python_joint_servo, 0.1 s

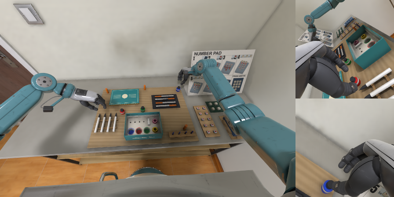R joints 52 23 -25 62 36 -63 13, 661 -270 906, 0 18 -98, 100 -1 0, 30, tips 15 24 125, 24 69 125, 7 69 125. L joints 40 53 -36 99 103 -73 -61, 436 220 953, 2 -20 -98, -7 98 -20, 17, tips 15 -25 125, 15 -70 125, 6 -43 74. Torso joints 342. Base. Camera 132 -5 1391, 62 -4 -78, -6 -100 0
right.servo_j([0.912, 0.402, -0.432, 1.084, 0.635, -1.092, 0.219])
right.gripper.move(0.030)
right.move_thumb(0.015, 0.024, 0.125)
right.move_index(0.024, 0.069, 0.125)
right.move_middle(0.007, 0.069, 0.125)
left.servo_j([0.704, 0.930, -0.626, 1.730, 1.791, -1.269, -1.063])
left.gripper.move(0.017)
left.move_thumb(0.015, -0.025, 0.125)
left.move_index(0.015, -0.070, 0.125)
left.move_middle(0.006, -0.043, 0.074)
torso.move(0.342)
base.move(0.000, 0.000, 0.000)

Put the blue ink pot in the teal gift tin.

right.servo_j([0.893, 0.386, -0.434, 1.029, 0.633, -1.029, 0.192])
left.move_thumb(0.015, -0.025, 0.124)
left.move_index(0.015, -0.069, 0.125)
